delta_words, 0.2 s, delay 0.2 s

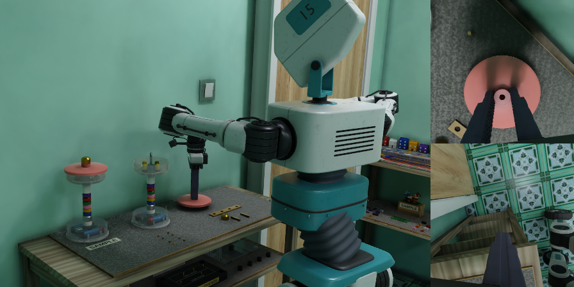R 357 515 1844, 0 100 0, 44 0 -90, 0. L -60 568 1702, 0 100 0, -11 0 99, 26. Base. Camera 621, 1 21 98, 100 -3 0

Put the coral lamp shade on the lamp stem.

R right 0 open 1 L left 28 up 93 near 24 tipaway 0 close 26 B500500500
